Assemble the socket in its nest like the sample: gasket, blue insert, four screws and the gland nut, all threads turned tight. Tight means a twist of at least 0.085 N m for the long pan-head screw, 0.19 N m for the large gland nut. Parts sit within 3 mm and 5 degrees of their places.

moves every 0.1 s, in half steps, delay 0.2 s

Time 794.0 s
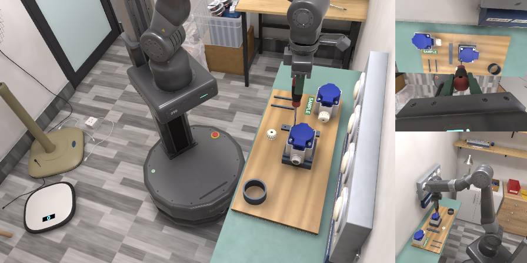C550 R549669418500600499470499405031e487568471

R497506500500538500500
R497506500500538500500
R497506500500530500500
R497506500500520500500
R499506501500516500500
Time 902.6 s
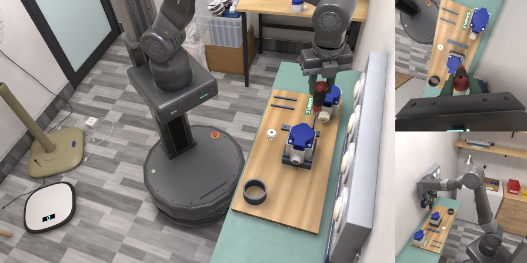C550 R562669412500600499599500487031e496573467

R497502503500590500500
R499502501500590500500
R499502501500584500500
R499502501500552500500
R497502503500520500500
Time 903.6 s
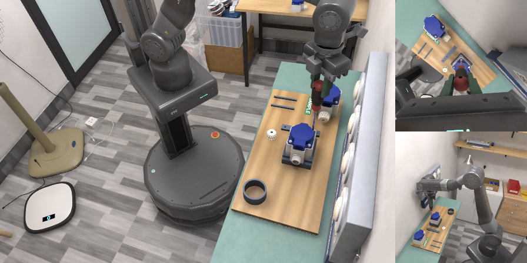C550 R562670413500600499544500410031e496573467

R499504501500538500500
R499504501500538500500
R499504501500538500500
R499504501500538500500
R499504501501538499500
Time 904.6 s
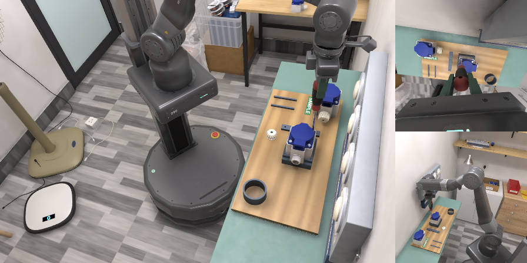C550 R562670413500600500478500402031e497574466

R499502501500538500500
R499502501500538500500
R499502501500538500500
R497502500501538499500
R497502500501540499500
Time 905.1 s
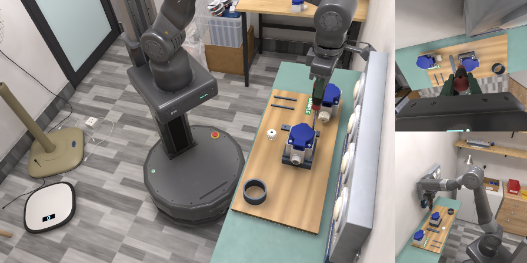C550 R562670413499600500447500415031e497574466

R497502503500540500500
R497502503500538500500
R499502501500530500500
R499502501500522500500
R497498500500498500500
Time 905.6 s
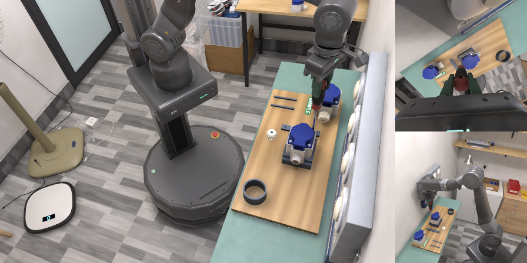C550 R562670412500600500423500437031e497574466

hold
hold
hold
hold
R497500503499516499500
R497502503499530499500
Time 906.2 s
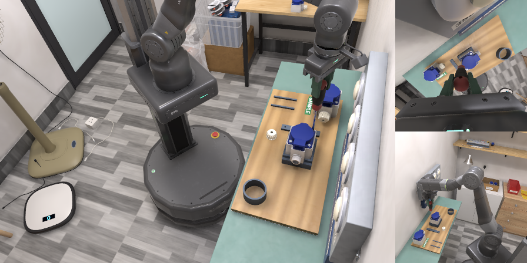C550 R562670412500600500422500437031e497574466

R497504503499534499500
R499504501500536500500
R499504501500524500500
R499504501500512500500
hold
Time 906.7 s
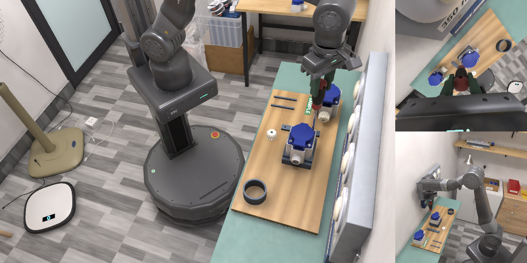C550 R562670413500600500410500457031e497573467

hold
R497494500500494500500
R497484500500484500500
R497468500500482500500
R497462503500478500500
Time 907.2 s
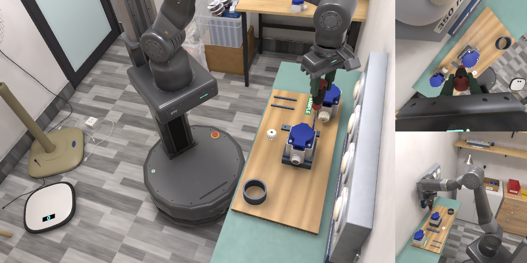C550 R562669413500600500411499455031e496573467

R497474503500446500500
R499490501500410500500
R497496500500392500500
R497498500500388500500
R496498501500388500500
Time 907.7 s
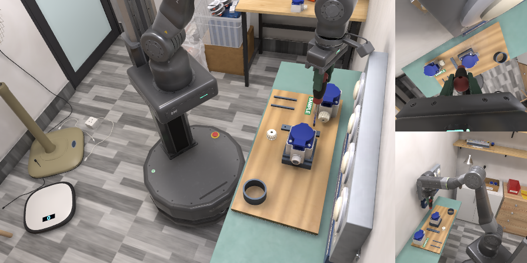C550 R562663413500600499445499416031e495572468

R497498503500390500500
R497498503500390500500
R499498501500388500500
R497498500500388500500
R497498500500388500500
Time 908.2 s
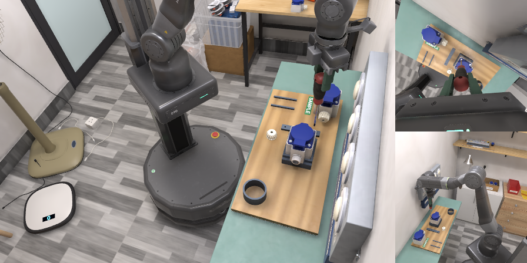C550 R562663413500600500544500410031e495572468

R496498501500388500500
R492498500500394500500
R472496491500422500500
R450494481500452500500
R433494475501466499500
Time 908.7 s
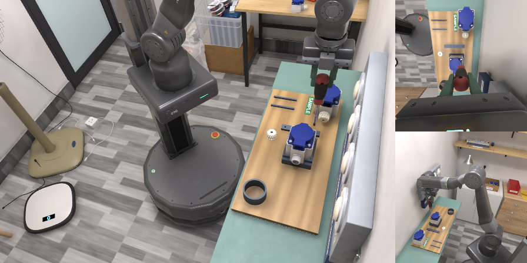C550 R561664412500600500599500488031e494572467

R429496473500466500500
R439500475500466500500
R454506483500468500500
R473516492500470500500
R490522498499472501500
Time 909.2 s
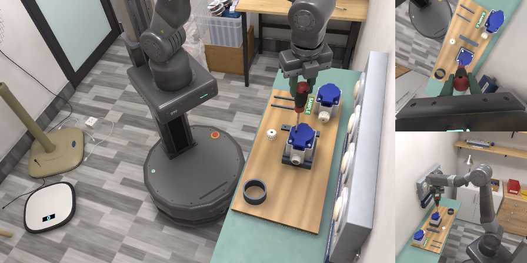C550 R546663406500600501598500522031e486569467

R499516501499482501500
hold
hold
R499504501
R497510500
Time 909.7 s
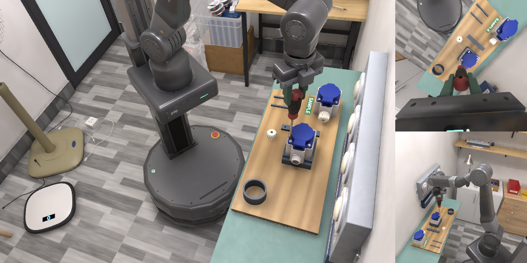C550 R544667405499600500593501538031e486569466

R497512500
R497510500501502499500
R499508501501514499500
R499498501500500500500
hold
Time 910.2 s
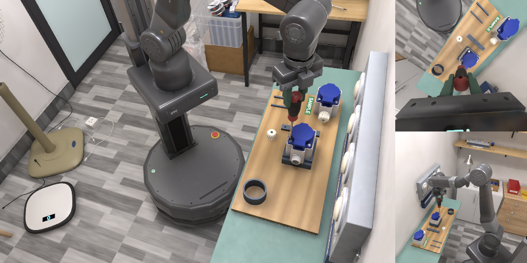C550 R543669405500600500593500536031e487570465

hold
hold
hold
R497500500500502500500
R497504500500514500500
R497508503500528500500
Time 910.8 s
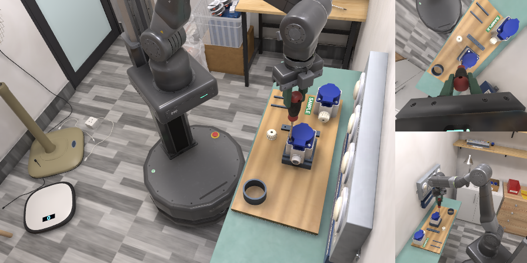C550 R544669405500600500593500537031e487570465

R496506504500534500500
R497504503499532501500
R499504501501522501500
hold
hold
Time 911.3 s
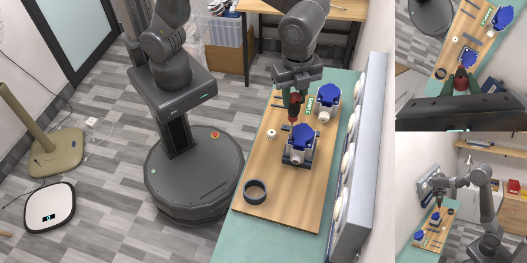C550 R544670405500600499599500514031e487570465

hold
R497504503500516500500
R497504503500530500500
R499498501500498500500
hold
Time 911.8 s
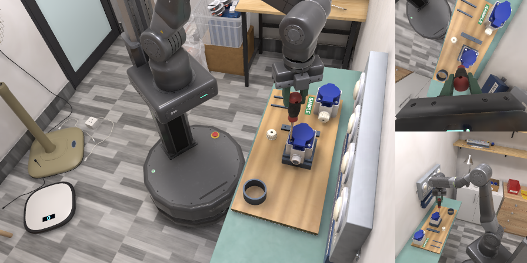C550 R544670405501600500600499505031e487569465

hold
hold
hold
R497502500500514500500
R496504501500528500500
R497504503500534500500
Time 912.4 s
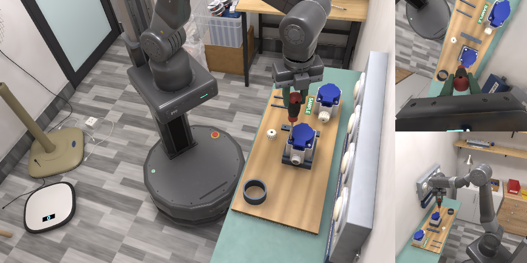C550 R544670405500600500600500508031e487570465

R497504503500534500500
R499504501501526501500
hold
hold
hold
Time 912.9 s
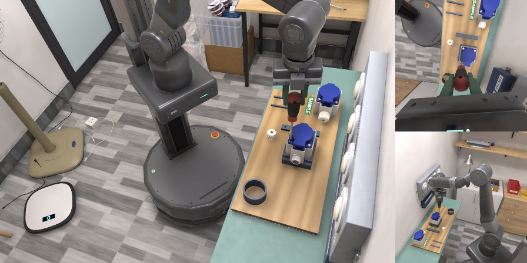C550 R544670405500600500599500485031e487570465

R496494501500494500500
R494482500500484500500
R489462494500482500500
R479452481500488500500
R460470458500498500500
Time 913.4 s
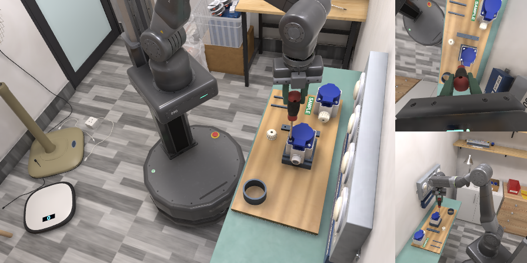C550 R543666404500600500600500494031e485569466

R441500437500504500500
R433520428500506500500
R433528428500508500500
R436532431499508501500
R437538433499506501500
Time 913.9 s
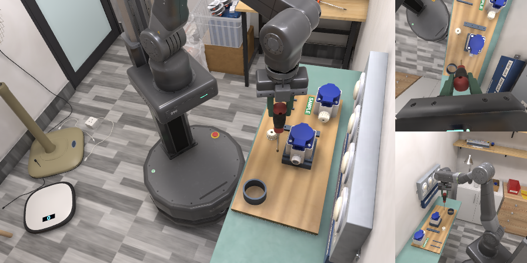C550 R529666388500600501600500491031e482570459

R440544436499506501500
R445550441500506500500
R460554458499506499500
R477554472
R489548483
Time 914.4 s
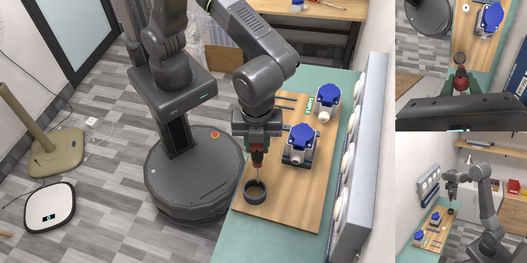C550 R514679372500600500599500486031e482575446

R495538486499500501500
R497522479496500501500
R494508467493500501500
R492502459490500501500
R490504452487500501500
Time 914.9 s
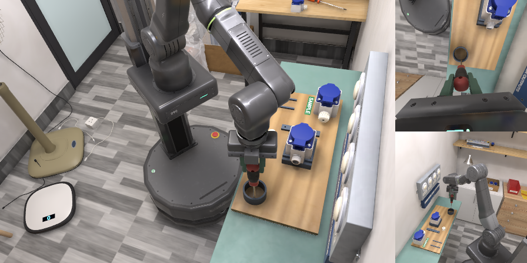C550 R513688365500600498599500485032e485580439

R491510443483500502500
R488516437481500504500
R488522434480500505500
R488528437480500505500
R489536442480500502500
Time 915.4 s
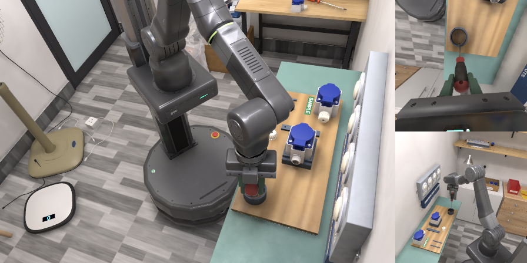C550 R510692350498599486599500485032e486585432

R491540446480500502500
R492546450481500504500
R492550456481500504500
R493548463483500502500
R495542474484500501500
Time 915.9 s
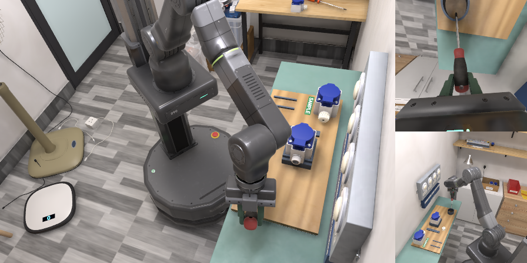C550 R508704335495595471599501485032e489593424

R498524486
hold
hold
hold
R501474501499500499500
R511454506502502496500
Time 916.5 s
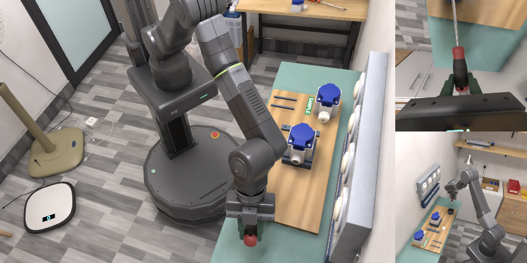C550 R507709331495593465599500485031e490596421

R543466523509504489500
R576498538512506483500
R593524544513508479500
R593536544515508478500
R590544544515508478500
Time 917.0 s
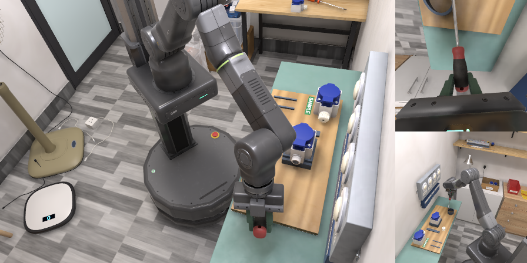C550 R519705337502595470598492481031e493595424

R589548543515508478500
R585552541515508475500
R576556538514508476500
R558550530512508481500
R538540520509506486500
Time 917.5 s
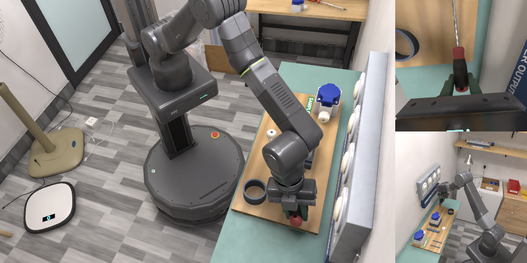C550 R543718347521596482592475471031e503603423

R515522508
R503506503
R499498501501500499500
hold
hold
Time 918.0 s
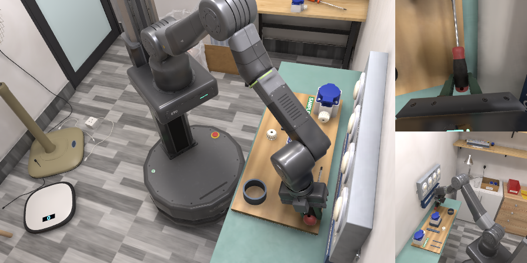C550 R550726351528595486589469466031e505607421

hold
hold
R506512503501502499500
R513524505
R511526503501502499500
R507516502
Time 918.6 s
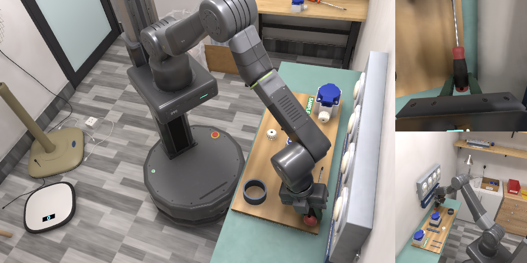C550 R552729351528595487589469465031e507609420

R501508501
hold
hold
hold
R499498501499500501510
hold
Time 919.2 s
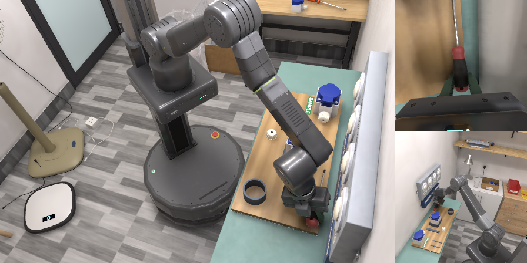C550 R553731351529595488588469464031e508611420

hold
hold
hold
hold
hold
